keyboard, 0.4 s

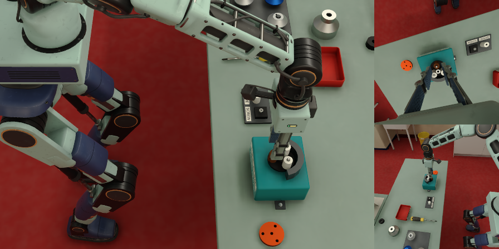R 201 988 583, -1 100 0, -1 0 100, 32. Base. Camera 1891, 0 84 54, 100 -1 0

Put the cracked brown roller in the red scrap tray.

> a1 f27 w1
